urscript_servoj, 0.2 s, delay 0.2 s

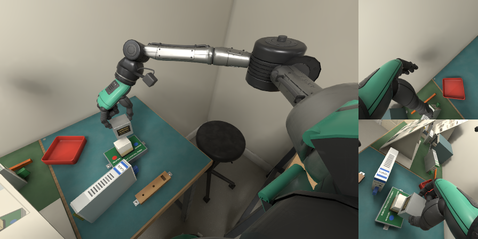R joints 89 41 -91 87 117 -63 -56, 489 -71 154, 0 0 -100, -7 100 0, 32, tips 14 14 124, 14 77 125, 7 45 63, -10 43 56, -22 42 50. L joints 76 36 -43 98 50 -101 40, 560 171 334, 0 0 -100, -100 0 0, 96, tips 15 12 123, 21 -106 124, 4 -106 125, -13 -107 122, -28 -104 102. Torso joints 318. Base. Camera 95 -43 527, 59 -38 -71, -52 -85 3
servoj([1.5565, 0.7149, -1.5898, 1.5243, 2.0433, -1.0982, -0.9781]) # right
rq_move(170) # right
set_thumb([0.014, 0.014, 0.124]) # right
set_index([0.014, 0.077, 0.125]) # right
set_middle([0.007, 0.045, 0.063]) # right
set_ring([-0.010, 0.043, 0.056]) # right
set_little([-0.022, 0.042, 0.050]) # right
servoj([1.3217, 0.6317, -0.7540, 1.7075, 0.8652, -1.7562, 0.6931]) # left
rq_move(0) # left
set_thumb([0.015, 0.012, 0.123]) # left
set_index([0.021, -0.106, 0.124]) # left
set_middle([0.004, -0.106, 0.125]) # left
set_ring([-0.013, -0.107, 0.122]) # left
set_little([-0.028, -0.104, 0.102]) # left
set_torso([0.318])
set_base([0.000, 0.000, 0.0000])

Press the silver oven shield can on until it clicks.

servoj([1.5289, 0.6951, -1.5757, 1.5457, 2.0562, -1.1430, -1.0682]) # right
rq_move(210) # right
set_thumb([0.016, 0.054, 0.112]) # right
set_index([0.020, 0.038, 0.111]) # right
set_ring([-0.010, 0.044, 0.055]) # right
set_base([0.000, 0.000, 0.0002])
